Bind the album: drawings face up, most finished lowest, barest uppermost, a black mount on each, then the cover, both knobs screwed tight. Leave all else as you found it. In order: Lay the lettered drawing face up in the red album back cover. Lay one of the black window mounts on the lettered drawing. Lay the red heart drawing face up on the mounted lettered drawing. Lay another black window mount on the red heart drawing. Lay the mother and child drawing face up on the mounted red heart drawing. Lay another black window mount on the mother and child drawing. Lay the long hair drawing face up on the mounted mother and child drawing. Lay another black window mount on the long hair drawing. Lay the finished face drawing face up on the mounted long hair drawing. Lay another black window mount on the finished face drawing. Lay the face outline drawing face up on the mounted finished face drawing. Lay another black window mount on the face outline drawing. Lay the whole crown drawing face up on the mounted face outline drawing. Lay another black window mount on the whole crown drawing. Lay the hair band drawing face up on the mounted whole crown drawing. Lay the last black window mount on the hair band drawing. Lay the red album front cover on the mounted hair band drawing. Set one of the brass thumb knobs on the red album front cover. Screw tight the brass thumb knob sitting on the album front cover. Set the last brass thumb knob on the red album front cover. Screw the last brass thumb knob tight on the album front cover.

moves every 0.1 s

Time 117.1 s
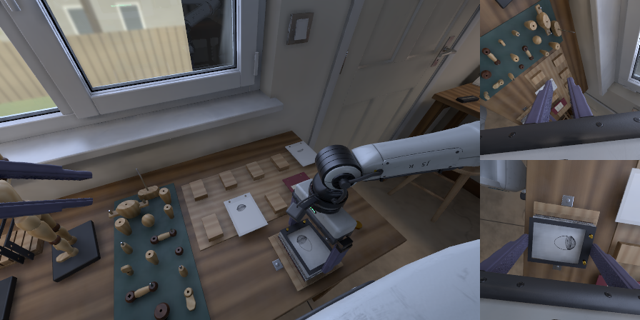C544 R545631304503600494459507591123e614540302 L440565298525576560486442580029e371528206

R500508500507500503510
hold
hold
hold
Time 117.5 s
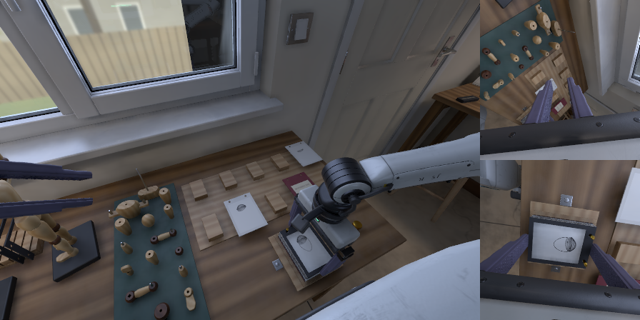C544 R545633304500600500459500591127e616541301 L440565298525576560486442580029e371528206

hold
hold
R499499501 L499500500499499500484
R497492502 L495502500499496499500
R493485505 L490500501498493498500
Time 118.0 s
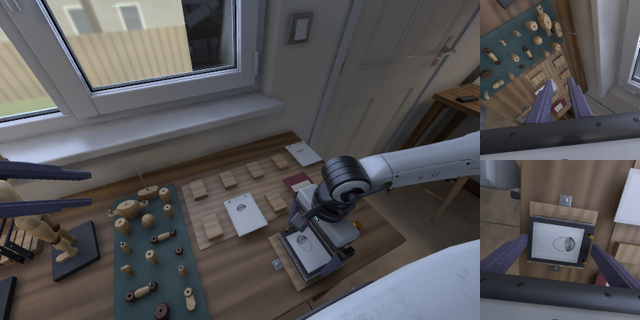C544 R545632304500600500459500591128e616541301 L439565298524577560483443580029e371528206

R479483513e484493518 L481482501496487496500
R465485523e468491531 L472459503494481495500
R456491529 L462447504493477494500
R453497531 L454447502492476493500
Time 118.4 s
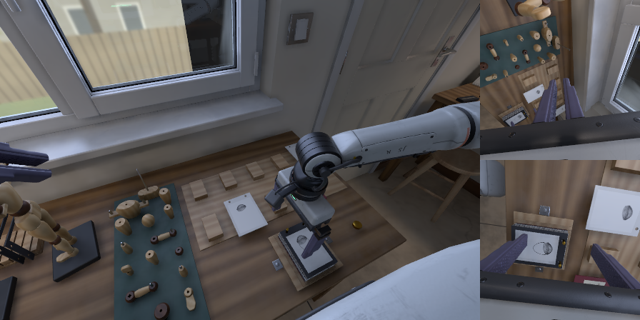C544 R531626313501600500459500591128e603538312 L427551299514580558458451577013e372523207

R452501531 L450460499492476493500
R453502530 L448476496492475493500e502490497
R459504527 L446490494492476493500e501494493
R467506522 L445500491491476493500
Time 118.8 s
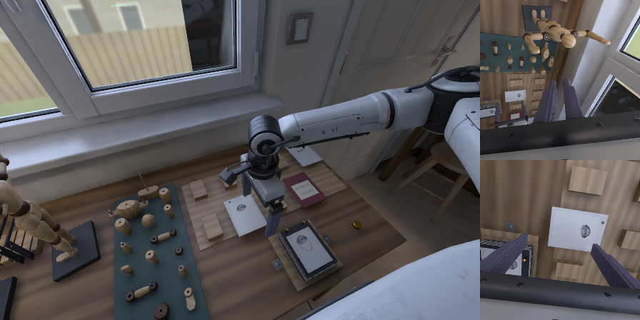C544 R513626325501600499459501591128e583539322 L408538298504585552431465563013e373518206

R478510515 L445511488491476493500
R487513509501499501500 L445520486491476493500
R495511504 L447529485491476493500
R499506501 L450536485491475493500
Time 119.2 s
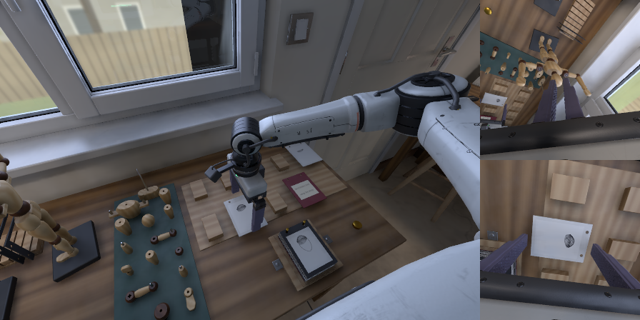C544 R504631330500600500458501591128e576542324 L381546292498592539407484534013e372522202

L454544488491474494500
L460549492491473494500e499508496
Re500498500 L469555498492473494500
R500500500 L478557505492475495500
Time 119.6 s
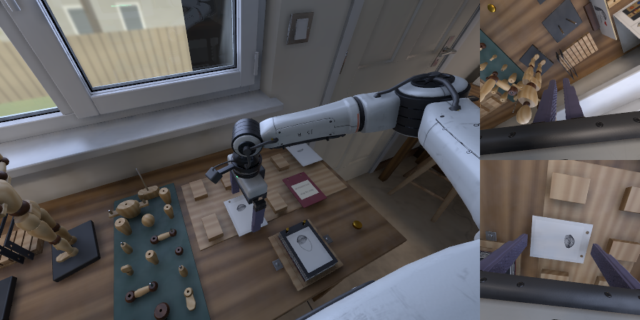C544 R505631330500600500458500591128e576542324 L363567288495597524400496496013e371526201

L489562513493477495500
L496565518494478496500
L502563520495481496500
L505558521496485497500
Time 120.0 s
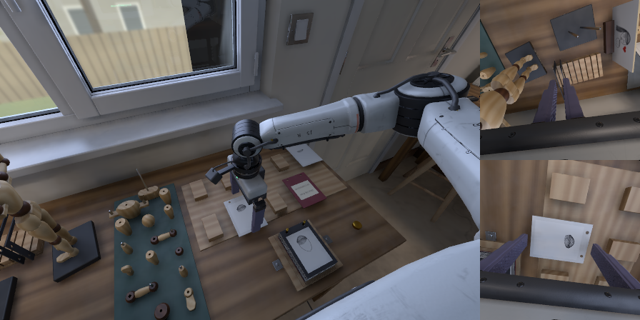C544 R505632330500600500458500591128e576542324 L361595295497599513407502464013e371532212

L506548517498489498500
L505537512499493499500
L503522506
L501509502
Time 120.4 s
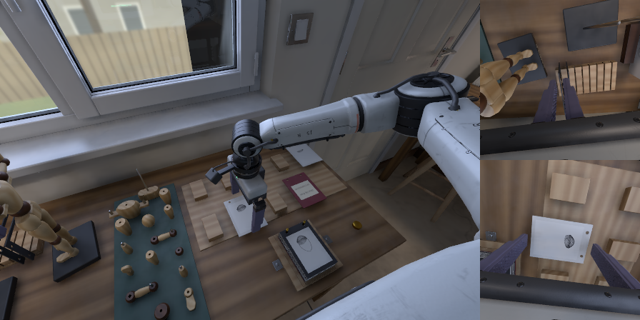C544 R505632330500600500458500591128e576542324 L363612300498600509412502453013e372538220

hold
L500500500
hold
hold
R500507500 L500505500
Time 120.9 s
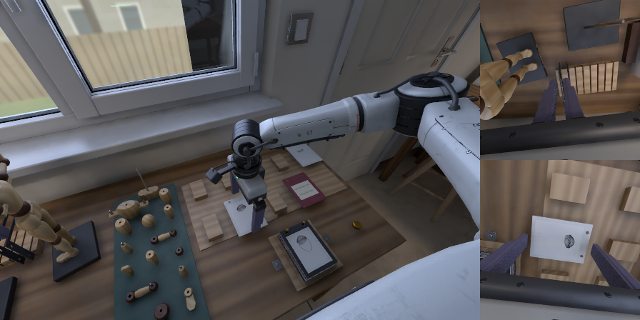C544 R505632330500600500458500591128e576542324 L362613300497599510412502453013e372538219

R500513500500501500500 L500511500500499500500
R500513500e500504500 L500516501e501502502
R500509500 L500518501
R500505500 L500514500
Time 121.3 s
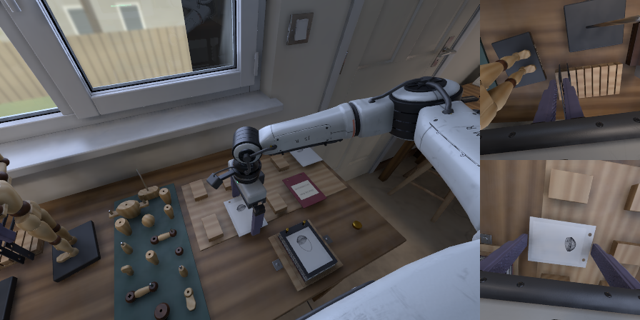C544 R505637330500600500459500591128e575544324 L362619301497599510412502452013e373539220

R500502500500500500492 L501509499500500500486
L500503500
hold
hold
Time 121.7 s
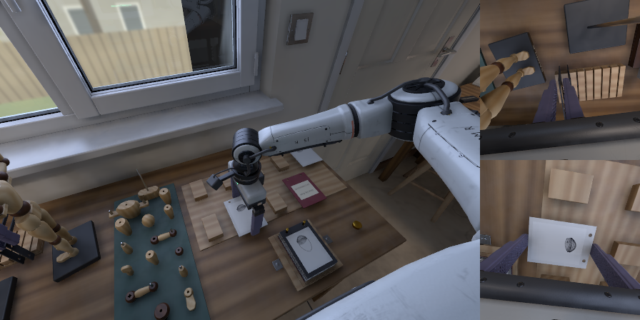C544 R505637330500600500459500591123e575544324 L362621300497600510412502452011e373540220

hold
hold
R500498500500500500496 L501499500
R500491500 L501494500
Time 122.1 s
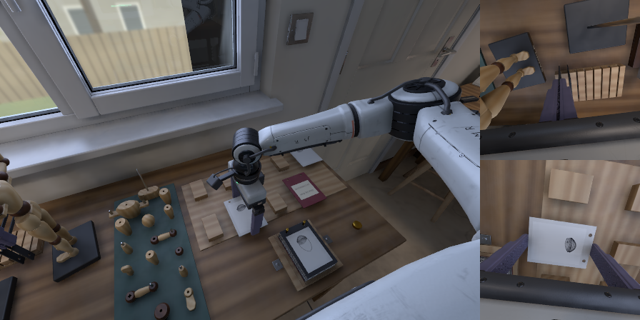C544 R505636330500600500459500591123e575544324 L363621300497600509412502452002e373540220

R502483498 L500485501
R512473492499500500500 L500467501
R525468484498500499500 L500451500
R539477475496500498500 L500442499e500480497
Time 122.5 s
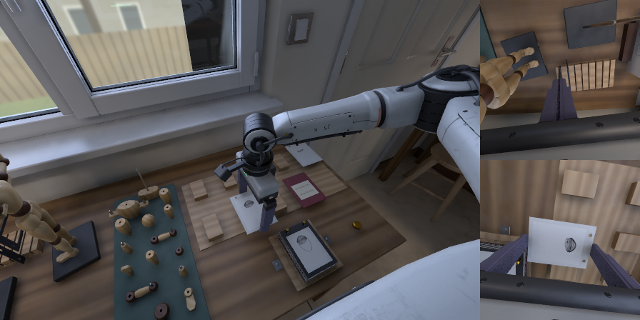C544 R512625326500600499459501591123e582539322 L363605301497599510412502452001e372536219

R548490468495500497500 L500439499500501500500e501478499
R552497466495500497500 L500440498501503501500e501479497
R552498466495500498500 L500440495502504502500e501480496
R547498469495500498500 L500437493502505502500e502480497
